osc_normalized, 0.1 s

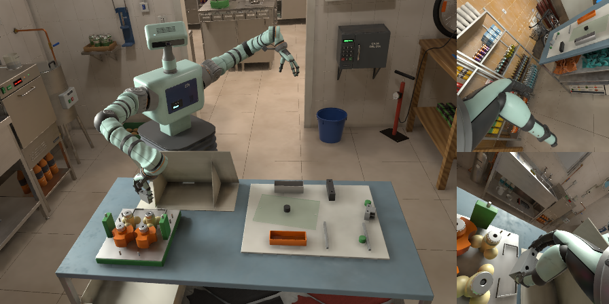R 430 -468 154, -1 0 -100, -100 -9 1, 48, tips 13 7 105, 20 67 105, 6 68 105. L 360 471 329, 0 0 -100, -100 0 0, 81, tips 13 10 103, 18 -89 104, 3 -89 105. Base. Camera 1507 -942 1003, -65 55 -53, 68 73 -9

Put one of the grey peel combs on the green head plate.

[-0.045, -0.041, 0.005, 0.002, 0.001, -0.098, 0.17, 0.000, 0.000, 0.000, 0.000, 0.000, 0.000, 0.000, 0.000, 0.000, 0.000, 0.000, 0.000, 0.000, 0.000, 0.000, -1.00, 0.000, 0.000, 0.000, 0.000, 0.000, 0.000, 0.000, 0.000, 0.000, 0.000, 0.000, 0.000]
